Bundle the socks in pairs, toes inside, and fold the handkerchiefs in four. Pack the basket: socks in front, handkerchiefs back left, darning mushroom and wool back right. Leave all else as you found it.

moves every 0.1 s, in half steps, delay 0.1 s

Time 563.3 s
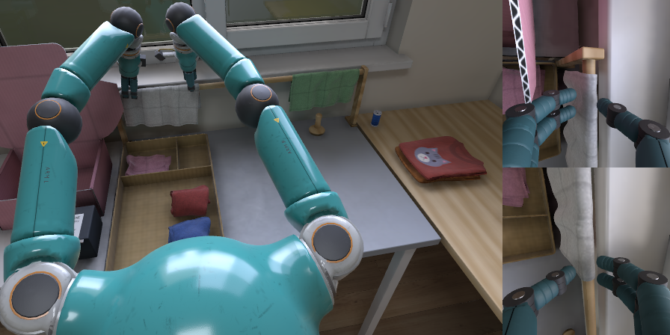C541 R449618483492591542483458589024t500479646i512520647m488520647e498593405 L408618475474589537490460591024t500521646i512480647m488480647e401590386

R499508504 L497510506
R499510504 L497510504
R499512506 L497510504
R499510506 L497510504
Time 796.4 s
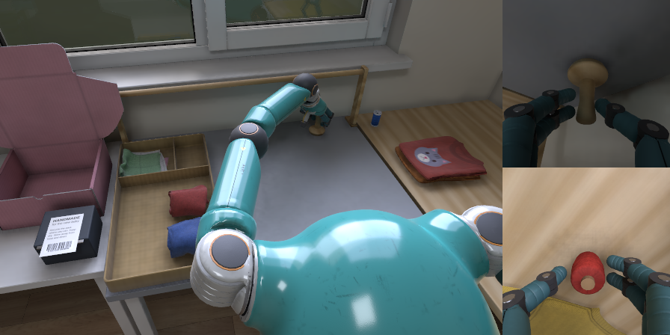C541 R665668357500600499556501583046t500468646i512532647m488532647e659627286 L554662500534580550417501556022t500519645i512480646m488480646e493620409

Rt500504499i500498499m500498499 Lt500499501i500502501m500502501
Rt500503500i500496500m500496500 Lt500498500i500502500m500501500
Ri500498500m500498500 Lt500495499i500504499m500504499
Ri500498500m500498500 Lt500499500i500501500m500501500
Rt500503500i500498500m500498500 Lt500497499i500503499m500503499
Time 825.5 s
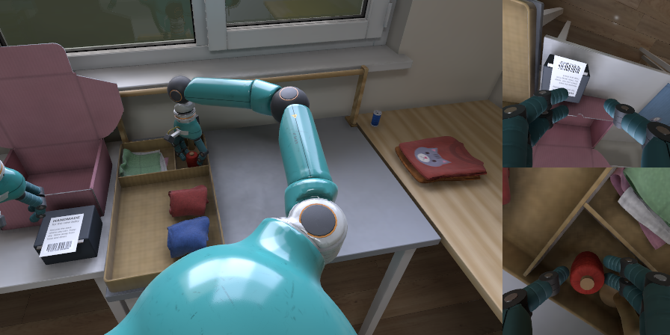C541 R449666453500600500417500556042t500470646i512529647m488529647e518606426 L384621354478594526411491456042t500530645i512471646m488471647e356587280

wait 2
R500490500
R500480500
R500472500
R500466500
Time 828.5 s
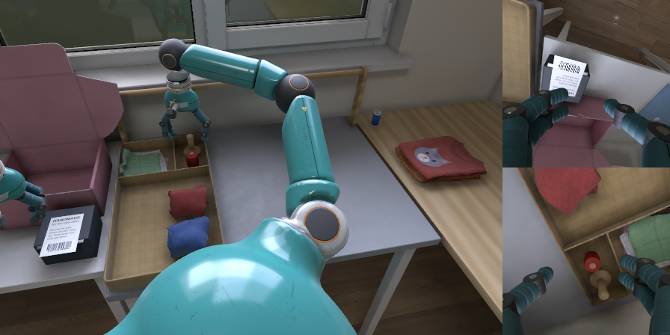C541 R450638443500600500401500515079t500452646i512547647m488547647e520596423 L384621354478594526411491456042t500530645i512471646m488471647e356587280

hold
R501496492500498500500t500492500i500508500m500509500 Lt500509500i500491500m500491500
R505492485500496500500t500484500i500517500m500517500 Lt500517500i500483500m500483500
R506488477502494500500t500475500i500524500m500524500 Lt500524500i500476500m500475500
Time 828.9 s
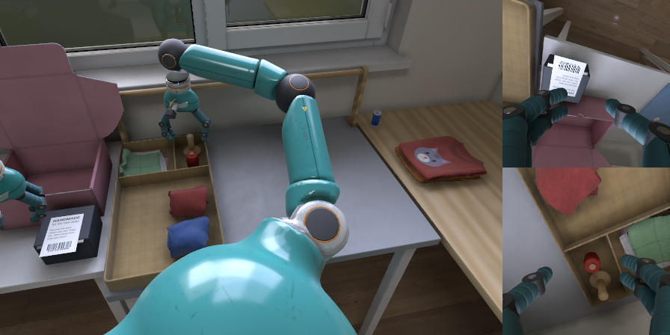C541 R450638442500600500401500514086t500448646i512551647m488551647e520596423 L384621355478594526411491456049t500534645i512467646m488468647e356587280

R507488473502494500500t500479499i500515500m500515500 Lt500526500i500473500m500472500
R505486472500492500500t500488499i500512499m500512499 Lt500529500i500474500m500472500
R507486473500492500500t500496499 Lt500521500i500481500m500481500
R507486473502492500500 Lt500511500i500487499m500487499
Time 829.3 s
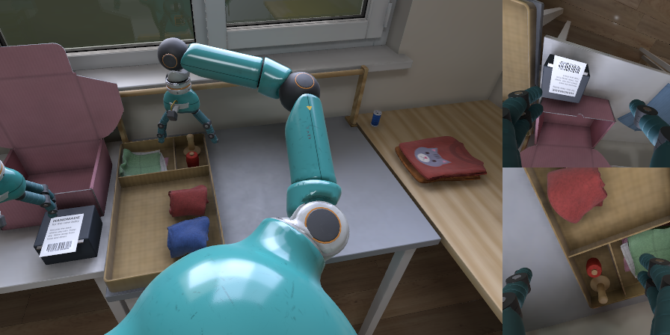C541 R452635436499600501400499509126t500425645i512572647m488572647e523595422 L384621354478594526411491456114t500566646i512436647m488435647e356587280

R507486473502494500500 Lt500506499i500493499
R505484470502494498500 Li500496500
R507486471500492498500 Lt500502500
R507486473500492500500
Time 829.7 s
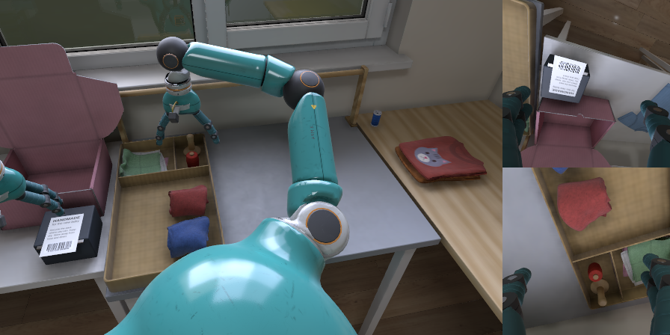C541 R453632430500600503400500504126t500424645i512574646m488575646e525593422 L384621354478594526411491456126t500575645i512426646m488426646e356587280

R507486473502492500500
R507486473502492500500
R505484472500494500500
R507484473500494500500
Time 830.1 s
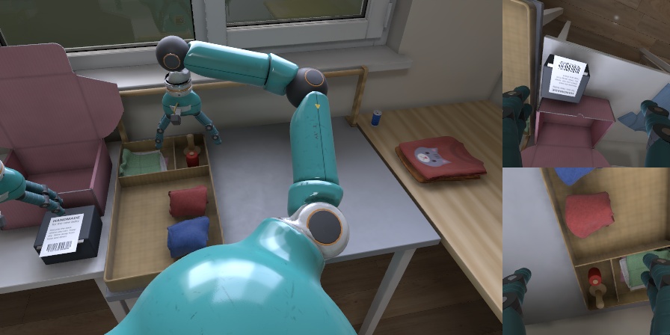C541 R455629424499600504400499498126t500424645i512574646m488575646e526591421 L384621354478594526411491456126t500575646i512426647m488426646e356587280

R507486473502492500500
R507486473502492500500
R507486473500492500500
R507486471500492500500
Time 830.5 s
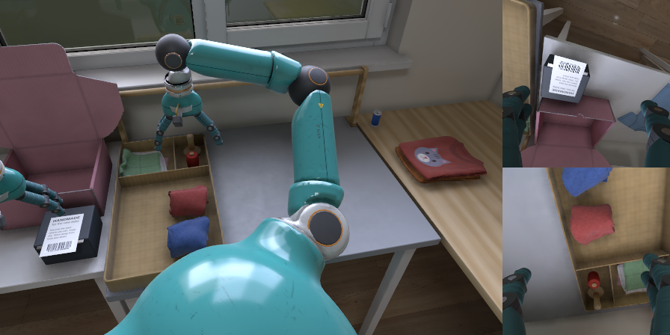C541 R456625418499600506400499492126t500424645i512574646m488575646e527590420 L384621354478594526411491456126t500575646i512426647m488426646e356587280

R505486472502494500500
R505486472502494500500
R507486473500492500500e504482488
R506488477500494498500e506480487
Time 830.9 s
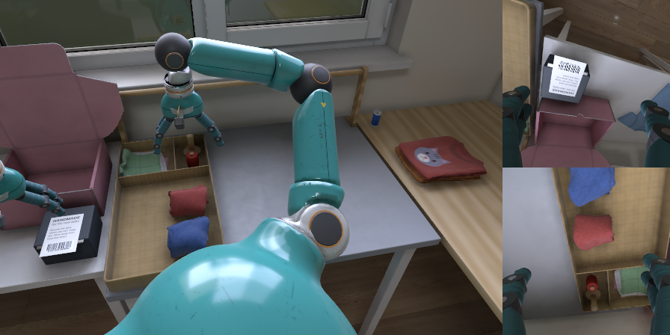C541 R457622412498600507401499487126t500424645i512574646m488575646e528588419 L384621354478594526411491456126t500575646i512426647m488426646e356587280

R505490485502496500500e504486490
R501496492500498500500e503494496
hold
hold
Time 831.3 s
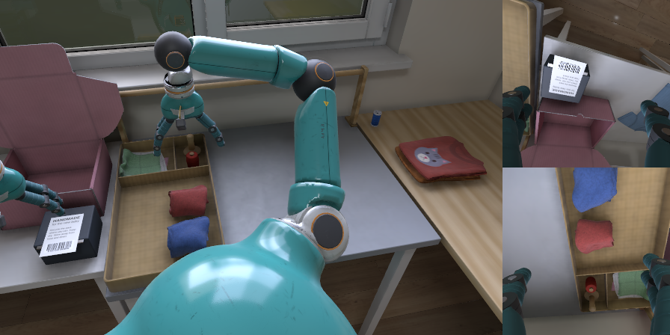C541 R458621409498600507401500484126t500424645i512574646m488575646e529585417 L384621354478594526411491456126t500575646i512426647m488426646e356587280

hold
hold
hold
hold
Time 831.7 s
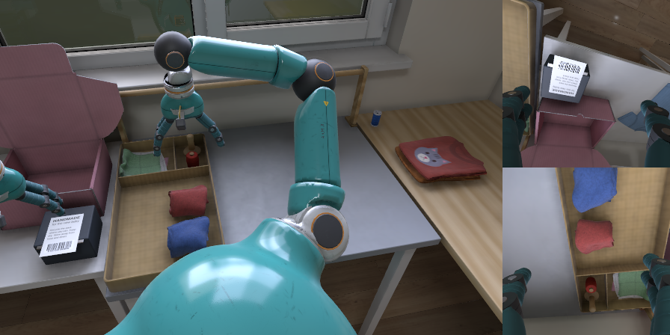C541 R458621409498600507401500484126t500424645i512574646m488575646e529585417 L384621354478594526411491456126t500575646i512426647m488426646e356587280

hold
hold
hold
hold
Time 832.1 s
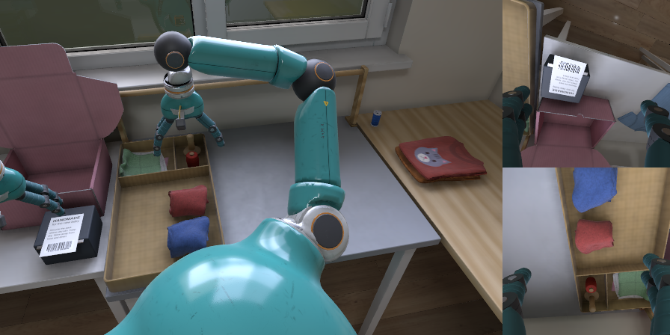C541 R458621409498600507401500484126t500424645i512574646m488575646e529585417 L384621354478594526411491456126t500575646i512426647m488426646e356587280

done
